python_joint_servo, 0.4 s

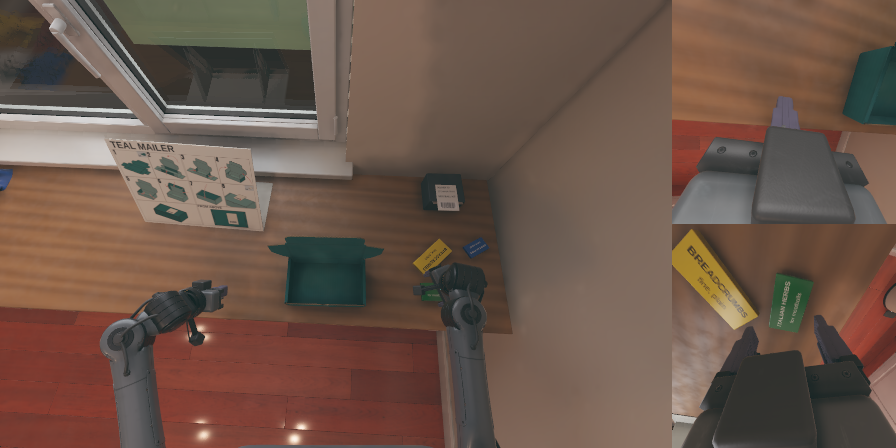R joints -17 -1 6 107 7 -87 56, 337 -299 808, 5 -3 -100, -93 -36 -4, 82. L joints -22 6 27 112 -70 -59 48, 324 325 841, 33 -14 -93, -7 -99 13, 0. Torso joints 618. Base. Head 0 69. Camera 216 0 1645, 36 0 -93, 0 -100 0
right.servo_j([-0.304, -0.009, 0.100, 1.871, 0.123, -1.512, 0.977])
right.gripper.move(0.082)
left.servo_j([-0.381, 0.107, 0.463, 1.958, -1.224, -1.023, 0.829])
left.gripper.move(0.000)
torso.move(0.618)
base.move(0.000, 0.000, 0.000)
head.move(0.001, 1.199)

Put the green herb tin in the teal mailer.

right.servo_j([-0.248, -0.056, 0.192, 1.794, 0.252, -1.535, 1.105])
left.gripper.move(0.001)
head.move(0.003, 1.199)
